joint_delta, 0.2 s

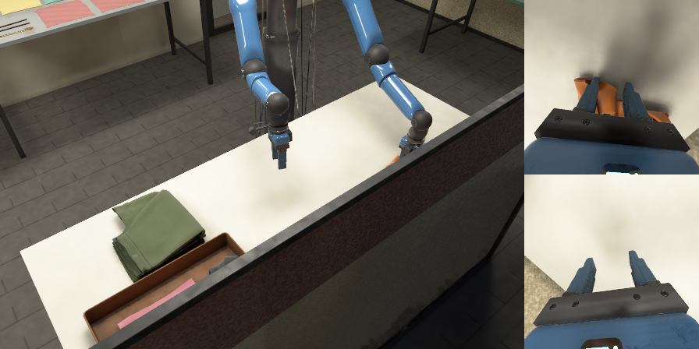R joints -5 32 76 0 -98 -91, 652 -169 172, 17 1 -99, -98 -9 -17, 60. L joints 18 38 37 0 -76 -79, 600 379 16, -1 -1 -100, 87 49 -2, 43. Torso joints 757. Base. Camera 1816 -439 1246, -71 13 -69, 18 98 0

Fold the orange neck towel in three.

L499493512500495501490 B500500500
